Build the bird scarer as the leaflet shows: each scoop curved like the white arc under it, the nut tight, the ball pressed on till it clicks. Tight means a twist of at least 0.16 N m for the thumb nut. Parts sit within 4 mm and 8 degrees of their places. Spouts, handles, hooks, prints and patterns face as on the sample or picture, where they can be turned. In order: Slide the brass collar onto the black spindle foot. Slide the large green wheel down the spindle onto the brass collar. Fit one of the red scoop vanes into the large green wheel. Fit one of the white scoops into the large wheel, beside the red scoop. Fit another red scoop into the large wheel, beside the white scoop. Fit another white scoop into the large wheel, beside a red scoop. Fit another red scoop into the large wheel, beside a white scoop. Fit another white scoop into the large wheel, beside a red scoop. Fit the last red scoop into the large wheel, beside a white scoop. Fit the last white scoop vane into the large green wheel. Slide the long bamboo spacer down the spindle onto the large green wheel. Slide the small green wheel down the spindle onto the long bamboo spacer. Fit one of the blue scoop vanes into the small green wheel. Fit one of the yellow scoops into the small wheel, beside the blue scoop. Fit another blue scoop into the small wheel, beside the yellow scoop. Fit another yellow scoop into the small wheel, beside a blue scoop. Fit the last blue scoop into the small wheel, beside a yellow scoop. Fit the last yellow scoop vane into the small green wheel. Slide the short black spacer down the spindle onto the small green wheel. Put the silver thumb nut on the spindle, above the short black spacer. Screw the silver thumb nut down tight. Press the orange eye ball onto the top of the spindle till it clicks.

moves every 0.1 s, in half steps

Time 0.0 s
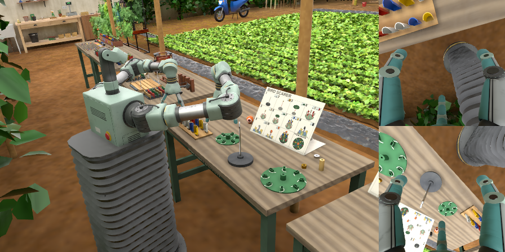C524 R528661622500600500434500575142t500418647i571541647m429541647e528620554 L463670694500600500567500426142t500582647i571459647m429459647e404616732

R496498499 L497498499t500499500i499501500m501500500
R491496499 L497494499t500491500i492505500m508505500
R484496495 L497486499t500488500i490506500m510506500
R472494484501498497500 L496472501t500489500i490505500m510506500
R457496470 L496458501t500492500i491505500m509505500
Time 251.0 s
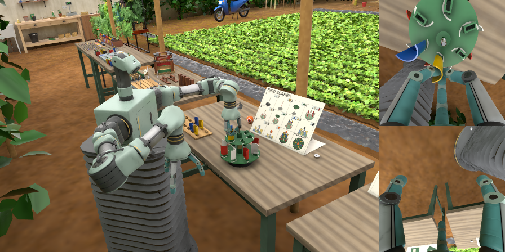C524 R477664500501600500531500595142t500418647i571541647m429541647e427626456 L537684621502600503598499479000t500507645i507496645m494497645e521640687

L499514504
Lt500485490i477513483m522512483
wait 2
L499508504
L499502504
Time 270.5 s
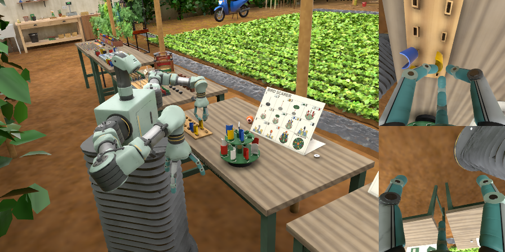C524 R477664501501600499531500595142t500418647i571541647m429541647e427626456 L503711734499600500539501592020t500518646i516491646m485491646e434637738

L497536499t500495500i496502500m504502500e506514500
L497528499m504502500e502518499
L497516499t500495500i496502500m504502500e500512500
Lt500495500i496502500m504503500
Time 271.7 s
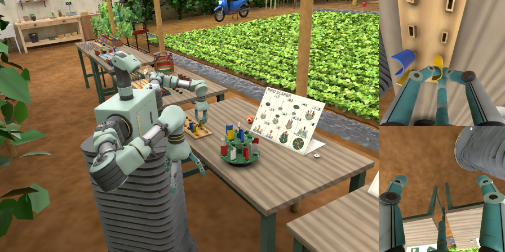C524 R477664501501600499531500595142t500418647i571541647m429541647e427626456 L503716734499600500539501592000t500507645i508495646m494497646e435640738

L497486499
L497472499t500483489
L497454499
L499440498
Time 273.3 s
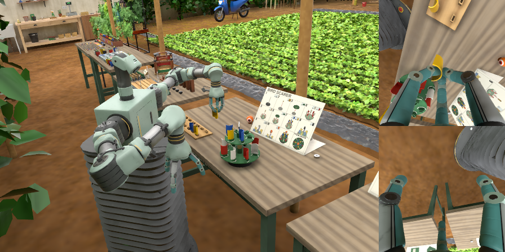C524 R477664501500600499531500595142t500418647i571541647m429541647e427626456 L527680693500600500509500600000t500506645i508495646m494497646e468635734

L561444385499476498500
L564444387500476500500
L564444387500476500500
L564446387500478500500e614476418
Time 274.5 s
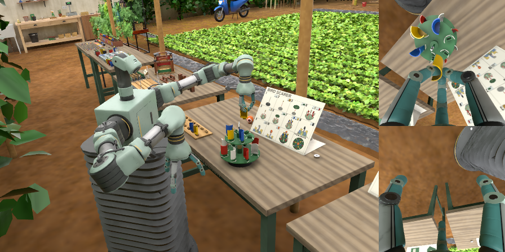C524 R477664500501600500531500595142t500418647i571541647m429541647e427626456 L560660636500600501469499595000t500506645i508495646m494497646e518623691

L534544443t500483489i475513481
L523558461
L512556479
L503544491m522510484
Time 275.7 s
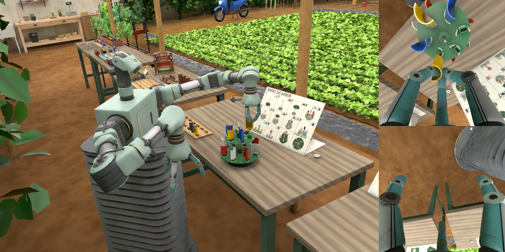C524 R477664500501600500531500595142t500418647i571541647m429541647e427626456 L564672629501600500467500594000t500506645i508495646m494497646e522630683

hold
L497498503
hold
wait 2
L499508503498504501500
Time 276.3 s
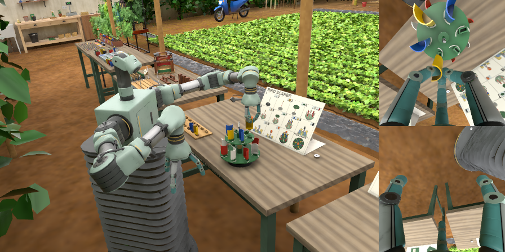C524 R477664500501600500531500595142t500418647i571541647m429541647e427626456 L564672629501600500467500594000t500506645i508495646m494497646e522631684

L501518502497508503500
L501534502495510504500
L501544502497510503500
L498544501
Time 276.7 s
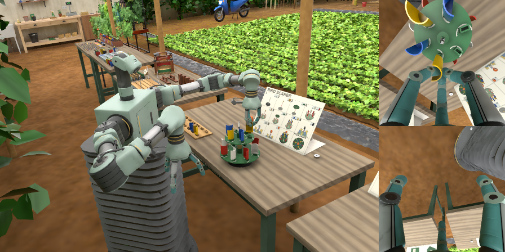C524 R477664500501600500531500595142t500418647i571541647m429541647e427626456 L564678629499600498472501596000t500506645i508495646m494497646e522634684

L498538501498504501500
L498530501
L498528501t499482489m522509485
L496528501
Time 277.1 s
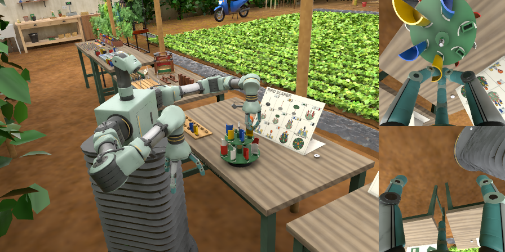C524 R477664500501600500531500595142t500418647i571541647m429541647e427626456 L564683629499600497473502596000t500506645i507494646m494497646e522637685

L496530501
hold
L497518503
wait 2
L497508503503500501500
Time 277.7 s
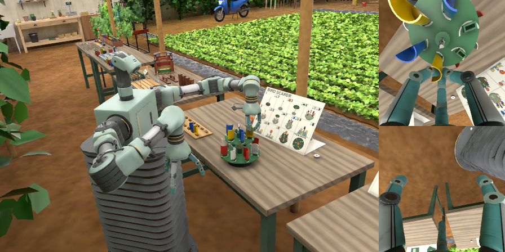C524 R477664500501600500531500595142t500418647i571541647m429541647e427626456 L564684629499600497473503596000t500505645i507494646m494496646e522639685

L497502503
L497496503
L497492503t499487492i482511487m517507489
Lt500495498i493504497m506502497
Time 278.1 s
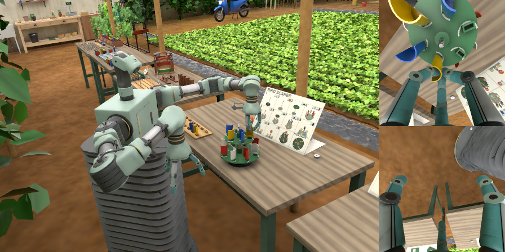C524 R477664500500600500531500595142t500418647i571541647m429541647e427626456 L564684629499600498473502596000t500506645i508494646m494496646e522638685

Lt500501500i501500500m499500500
Lt500502500i501499500m498499500
Lt500503499i502499499m498499499
Lt500504499i503498499m497498499
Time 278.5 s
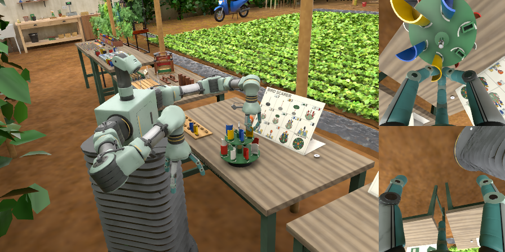C524 R477664500501600500531500595142t500418647i571541647m429541647e427626456 L564683629499600498473501596005t500509645i510493646m492495646e522638685

Lt500506500i505498499m494496500
Lt500506501i504499500m495497501
L498494501t500504502i502500501
L498486501t500502501
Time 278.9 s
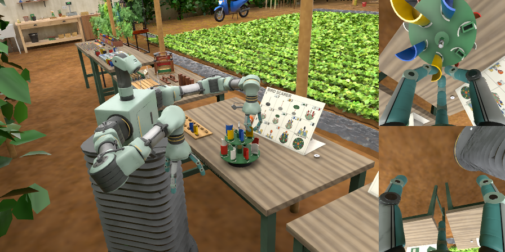C524 R477664500501600500531500595142t500418647i571541647m429541647e427626456 L564683629499600498473501596016t500515646i514491646m487492646e522638685

L496472501t500501501
L493452504
L489432510t500503500i502500500m498499500
L480426523500504500500
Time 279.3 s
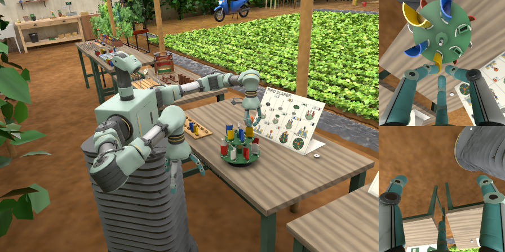C524 R477664500501600500531500595142t500418647i571541647m429541647e427626456 L563675630499600498473502596017t500517647i514492647m486492646e522634685

L470430537500508500500t500502500
L457448556500520500500
L446464568500532500500
L439484577500542500500
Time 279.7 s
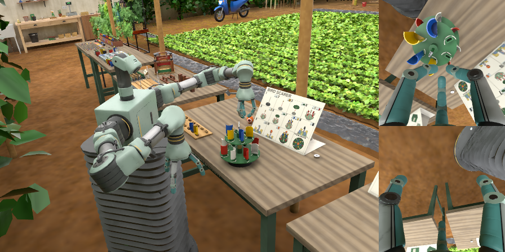C524 R477664500501600500531500595142t500418647i571541647m429541647e427626456 L557667639499600498486502599020t500518647i516491647m485491646e517628693

L436498580500546500500
L438510579499548498500
L438516579500548500500
L437522577500548500500
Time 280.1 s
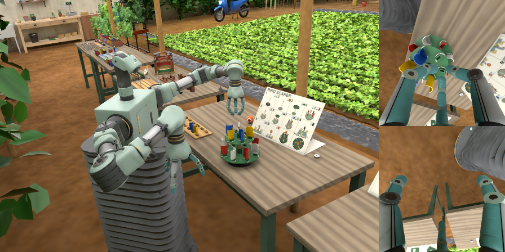C524 R477664501501600500531500595142t500418647i571541647m429541647e427626456 L546669652499600498514502599020t500518647i516491647m485491646e508629706

L437526577500548500500
L439528577500548500500
L439528577500546500500
L438528575500546500500
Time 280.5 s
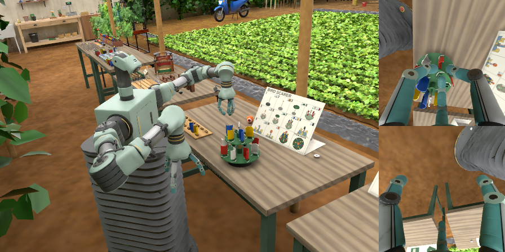C524 R477664501501600500531500595142t500418647i571541647m429541647e427626456 L536674665499600498540502591020t500518647i516491647m485491646e495631718

L438528575500546500500
L438530575502548499500
L439528577501548497500
L439528577501548497500
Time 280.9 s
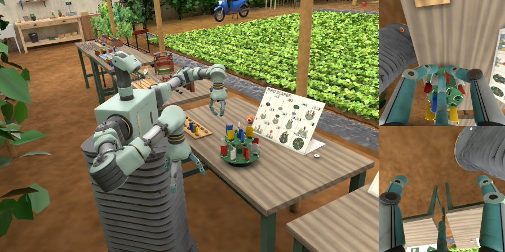C524 R477664501501600500531500595142t500418647i571541647m429541647e427626456 L526679678499600499564501577020t500518647i516491647m485491646e481634728

L439528577499546498500
L438528575500546500500
L438530575500548500500
L438528575500548500500
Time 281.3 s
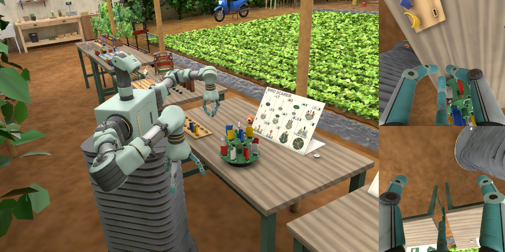C524 R477664501501600499531500595142t500418647i571541647m429541647e427626456 L516684691500600499583501556020t500518647i516491647m485491646e464637735

L439528577502548499500
L437528577502548499500e401504513
L439528577502548499500e403506511
L438528575500548500500
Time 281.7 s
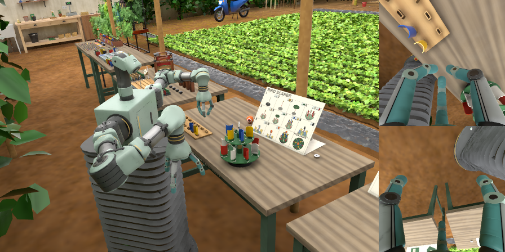C524 R477664501501600499531500595142t500418647i571541647m429541647e427626456 L506690704500600499595501531020t500518647i516491647m485491646e446638738

L438528575500546500500
L438528575500546500500
L438530575502548499500
L440534574501548497500e417492491
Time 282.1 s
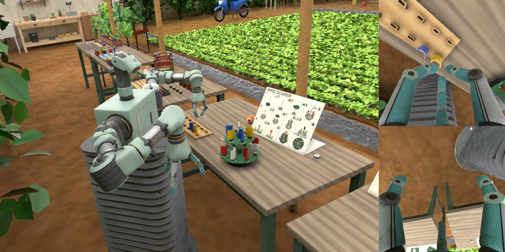C524 R477664501501600499531500595142t500418647i571541647m429541647e427626456 L496695717500600499600500504020t500518647i516491647m485491646e430637738

L441538572501548497500e425496489
L447546564500542500500e436500490
L456552552500536500500e455504492
L471548535e473508496
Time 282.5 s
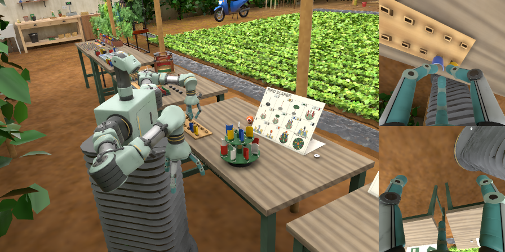C524 R477664501501600499531500595142t500418647i571541647m429541647e427626456 L487704728500600499598500480020t500518647i516491647m485491646e419636736

L483536518502510499500e487510498
L494520506
L496508501
L497500499500500500500
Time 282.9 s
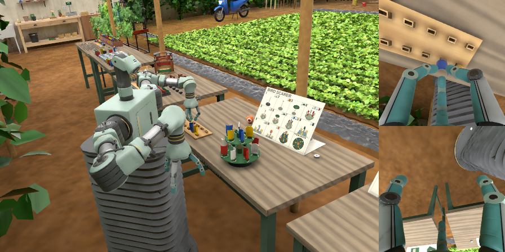C524 R477664501500600499531500595142t500418647i571541647m429541647e427626456 L486707729500600500598500478020t500518647i516491647m485491646e417638736

hold
hold
L498498501
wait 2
L498506501
L498516501
L498530501
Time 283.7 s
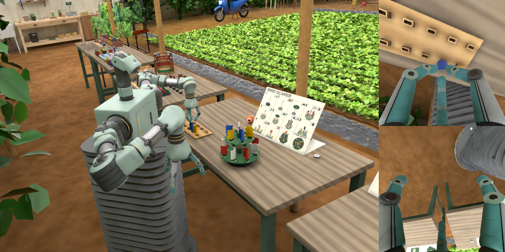C524 R477664501501600499531500595142t500418647i571541647m429541647e427626456 L486709729500600500598500478020t500518647i516491647m485491646e417638736

L497536499502498499500t500496500i496502500m503502500
L497536499t500495500m504502500
L497530499t500495500i495502500m504502500
Lt500495500i495502500m504502500
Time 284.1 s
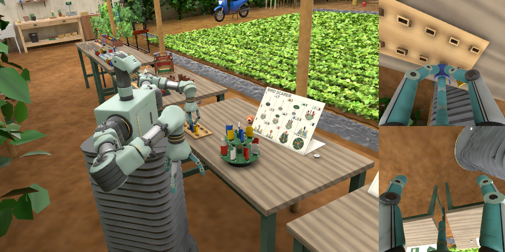C524 R477664501501600499531500595142t500418647i571541647m429541647e427626456 L486715729500600500598500479012t500514647i512493647m488493646e418640736

Lt500495500i495503500m504503500
Lt500495500i495503500m504503500
Lt500495500i495503500m504503500
Lt500499499m501501499
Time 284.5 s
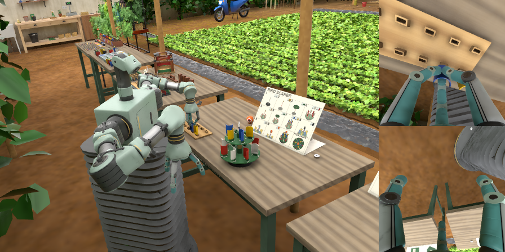C524 R477664501501600499531500595142t500418647i571541647m429541647e427626456 L486716729500600501598500479004t500509647i508495647m491495647e418641736

Lt500492495i490506493m510506493
Lt500485491i481511486m520511486
Lt500480488i476513480m526514480
hold
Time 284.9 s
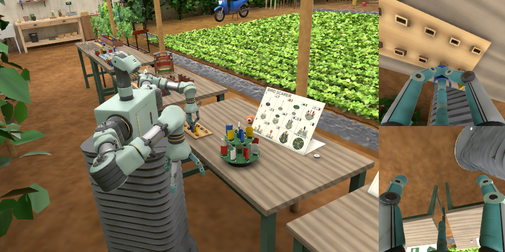C524 R477664501501600499531500595142t500418647i571541647m429541647e427626456 L486716729500600501598500479000t500506646i505497646m492496646e418641736

Lt500483489m524514482
hold
L499498498
hold
hold
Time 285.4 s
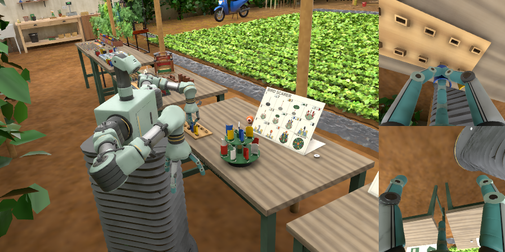C524 R477664501501600499531500595142t500418647i571541647m429541647e427626456 L486716729500600501598500479000t500506645i505497646m492496646e418641736

hold
L497488499e496504499
L497474499
L498456501
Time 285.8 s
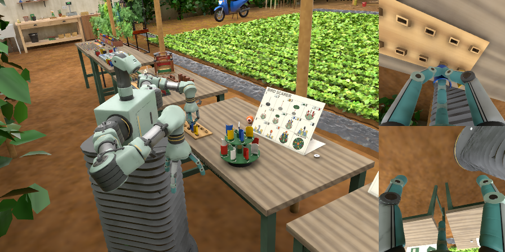C524 R477664501501600499531500595142t500418647i571541647m429541647e427626456 L486714729500600501598500479000t500506645i505497646m492496646e417641736

L497442499
L501428496
L506420487500498500500e503476501
L518418473500488500500e518482505
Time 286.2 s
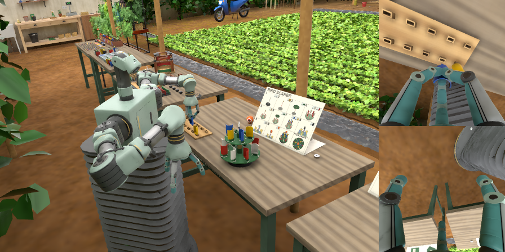C524 R477664501501600499531500595142t500418647i571541647m429541647e427626456 L487702728500600501598500479000t500506645i505497646m492496646e417636736

L532422458498476501500
L545432443498464501500i477512482m525514481
L554444434498456501500
L557456424500454500500
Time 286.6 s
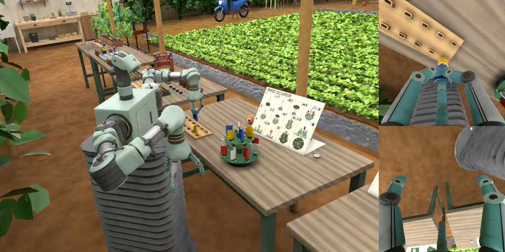C524 R477664501501600499531500595142t500418647i571541647m429541647e427625456 L495691719500600500600500500000t500506645i505497646m492495646e425635737

L561464421500452500500
L562468421500452500500e604512504
L562472421499452498500e609512498
L562474421499452498500e609512494
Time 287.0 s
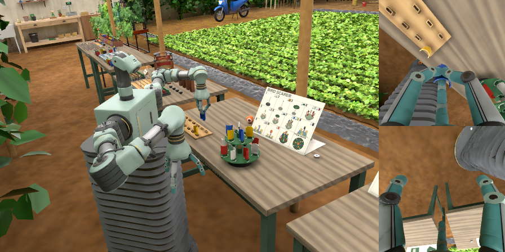C524 R477664501500600499531500595142t500418647i571541647m429541647e427626456 L505687706500600500596500527000t500506645i505497646m492495646e441636738

L562474419499452498500e612506489
L564474418500452500500
L564474418500454500500
L564474418498454501500
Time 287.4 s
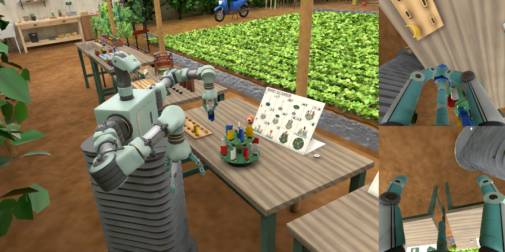C524 R477664501501600499531500595142t500418647i571541647m429541647e427626456 L517683692500600500585500553000t500506645i505497646m492495646e460637736

L562474419497452499500
L562474419497452499500
L562474419499452498500
L562474419500452500500
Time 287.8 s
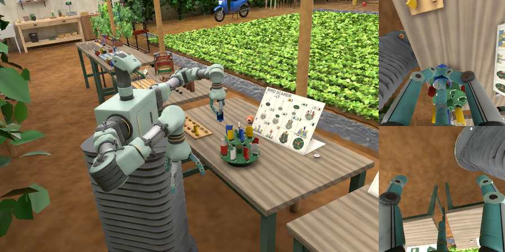C524 R477664501501600499531500595142t500418647i571541647m429541647e427626456 L528679678500600500567500574000t500506645i505497646m492495646e478635729

L564476418500452500500t499484490i477511482
L564476420500452500500
L564474420499454498500
L562474421499454498500
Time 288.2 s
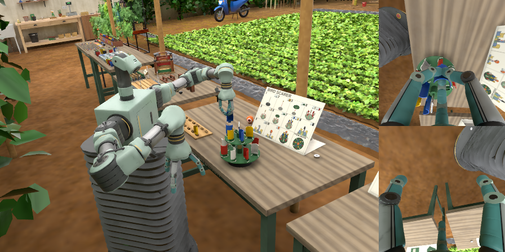C524 R477664501501600499531500595142t500418647i571541647m429541647e427626456 L539675665500600500544500590000t500506645i505497646m492495646e494634719

L562474419499452498500e579484428
L562476419500452500500
L562476419500454500500
L559480424500456500500
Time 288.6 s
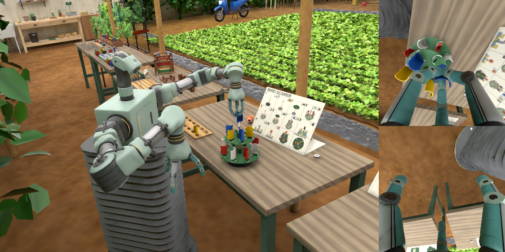C524 R477664500501600499531500595142t500418647i571541647m429541647e427626456 L550671651500600500518500598000t500506645i505497646m492495646e507631707

L552488433499462498500
L538498450497472499500t499484490
L524506469t499484490
L510506486t499484490m525513480
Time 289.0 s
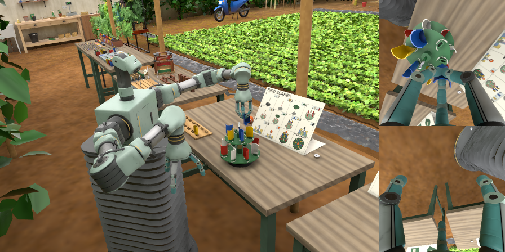C524 R477664500501600500531500595142t500418647i571541647m429541647e427626456 L557671642500600499503501600000t500506645i505497646m492495646e515631697

L503502497500498500500t499484490
Lt499484490
Lt499484490m525513481
Lt499484490
Lt499484490
Lt499485490
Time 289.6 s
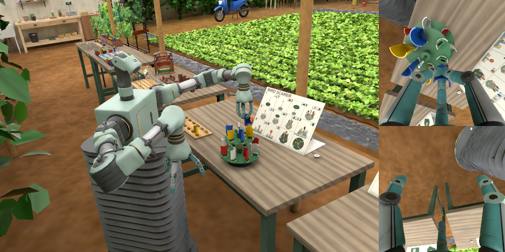C524 R477664500501600500531500595142t500418647i571541647m429541647e427626456 L557672642500600499502501600000t500506645i505497646m492495646e515631696

Lt499485490
Lt499485490i476510481
Lt499485491i476510482
Lt498485491
Lt498485491
L497508499500498500500t498485491
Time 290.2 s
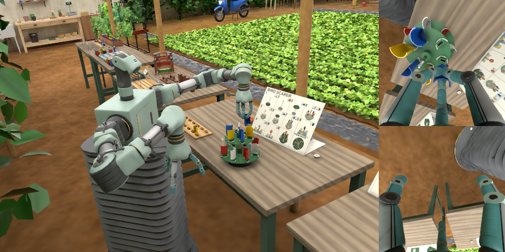C524 R477664500501600500531500595142t500418647i571541647m429541647e427626456 L557672642500600499502501600000t500506645i505497646m492495646e515631696

L497520499503494501500t498485491
L499536498503492503500t498485491
L499544498501492504500t498485491
L499542498t498485491
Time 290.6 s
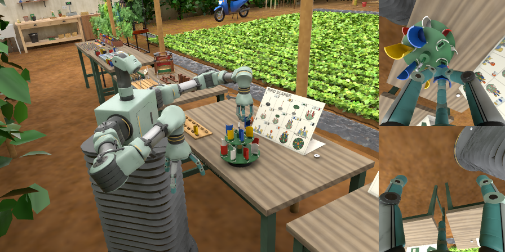C524 R477664500501600500531500595142t500418647i571541647m429541647e427626456 L557677642499600501499499600000t500506645i505497646m492495646e516634696

L498536501500498500500t498485491
L498530501t498485491
L498528501t498485491
L498528501t498485491
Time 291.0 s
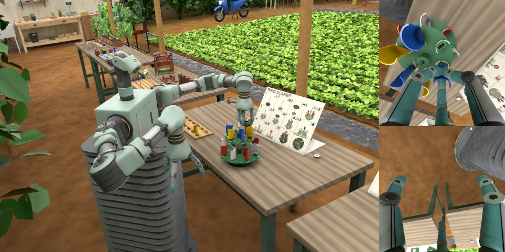C524 R477664500501600500531500595142t500418647i571541647m429541647e427626456 L557682642499600500498500600000t500506645i505497646m492495646e516638696

L499528503t498485491
L501524504t498485491
Lt498485491
Lt498485491
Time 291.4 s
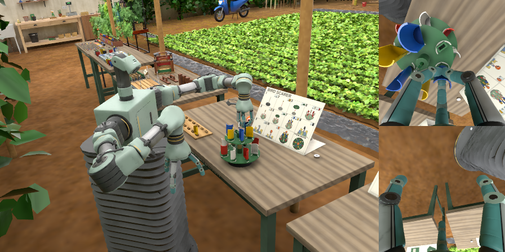C524 R477664500501600500531500595142t500418647i571541647m429541647e427626456 L557684642499600500498500600000t500506645i505497645m492496645e516639696

Lt498485491
Lt498485491
L499514503t498485491
L499506503t500483489i478513482m523513483
L499496503501502502500
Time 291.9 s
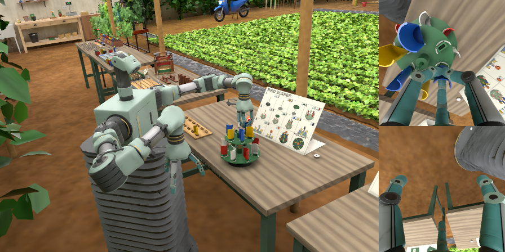C524 R477664500501600500531500595142t500418647i571541647m429541647e427626456 L557684642499600500498500600000t500506645i505497645m492496645e516639696

L500494500501510502500
L505492496501522502500
L508494491500534500500
L508494487500542500500
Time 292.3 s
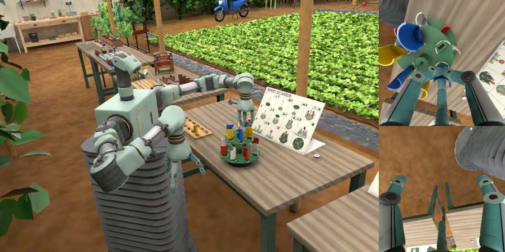C524 R477664500501600500531500595142t500418647i571541647m429541647e427626456 L559683641498600501511500599000t500506645i505497646m492496645e516637695

L507496483500548500500
L507496483500548500500
L506496481500550500500
L505498482500548500500
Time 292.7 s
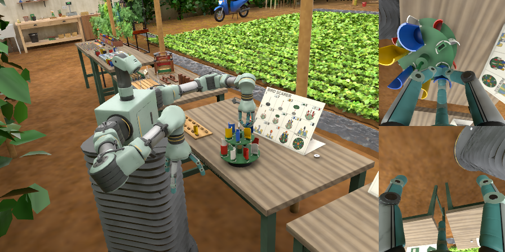C524 R477664500501600500531500595142t500418647i571541647m429541647e427626456 L560683638498600501538500592000t500507645i505497645m492496645e518636693

L504498480500548500500
L502498480500548500500
L502496480499550498500
L500498481500550500500
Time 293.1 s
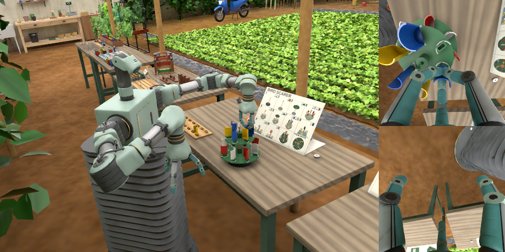C524 R477664500501600500531500595142t500418647i571541647m429541647e427626456 L561683634499600501563500578000t500507645i505497645m492496645e519634690

L498498480500548500500
L496498480500548500500
L496498482500542500500
L496498487500536500500t500487492i482509487m519510487
